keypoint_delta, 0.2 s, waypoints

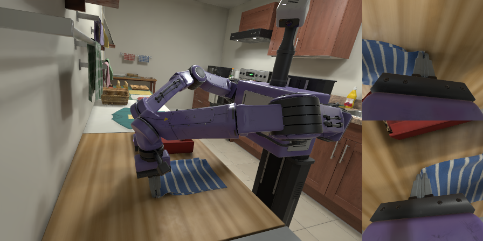R -78 378 628, 14 99 6, 94 -15 29, 3. L -38 379 477, 14 99 5, -95 15 -29, 3. Base. Camera 393, 3 30 95, 99 -11 0

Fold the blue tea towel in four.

R500495501500500499508497502 L501494499499500502508497504 B500500500
